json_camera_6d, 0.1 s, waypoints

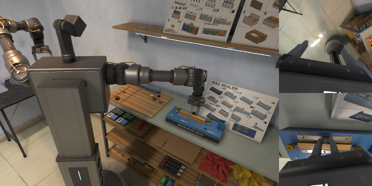R 395 136 1282, 1 86 51, 94 17 -31, 25. L -752 -251 1402, 1 86 52, 100 -2 2, 110. Base. Camera 864, -1 -86 -52
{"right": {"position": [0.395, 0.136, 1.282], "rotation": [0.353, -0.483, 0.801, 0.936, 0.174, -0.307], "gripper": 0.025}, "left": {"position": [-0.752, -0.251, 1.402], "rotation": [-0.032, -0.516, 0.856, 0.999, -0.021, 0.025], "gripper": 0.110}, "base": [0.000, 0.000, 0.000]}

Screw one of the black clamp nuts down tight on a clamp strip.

{"right": {"position": [0.395, 0.135, 1.281], "rotation": [0.745, -0.345, 0.571, 0.667, 0.383, -0.639], "gripper": 0.012}, "left": {"position": [-0.752, -0.251, 1.402], "rotation": [-0.032, -0.516, 0.856, 0.999, -0.021, 0.024], "gripper": 0.110}, "base": [0.000, 0.000, -0.001]}
